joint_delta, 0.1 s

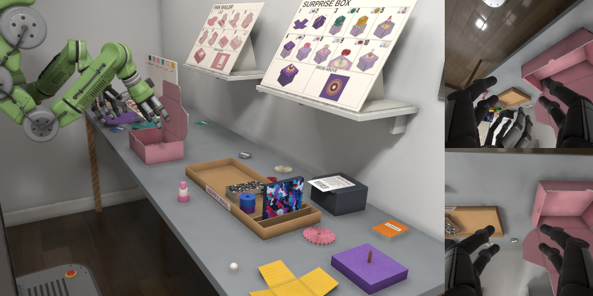R joints 0 -35 60 109 132 132 42, 456 -199 192, 50 0 -87, 0 100 0, 76, tips 19 -48 147, 18 44 147, -18 44 147, -18 -44 147. L joints -46 -40 65 107 45 -128 -45, 343 -66 191, 36 -35 -87, 71 70 1, 77, tips 18 48 147, 18 -45 147, -18 -45 147, -18 45 146. Torso joints 712. Base. Camera -4 -1423 533, 48 81 -33, 86 -50 1

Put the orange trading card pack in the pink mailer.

R500500500500500500500505t500500499i500505500m500504500r500495500 L502500500500503500499505t500501500i500496500m500496500r500504500 B500500500
